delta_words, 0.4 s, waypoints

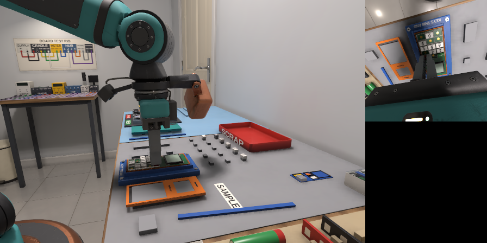R -59 171 403, 0 100 0, -23 0 97, 5. Camera 211, -1 24 97, 100 2 0

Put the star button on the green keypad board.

R right 73 up 8 away 133 tipaway 0 open 21
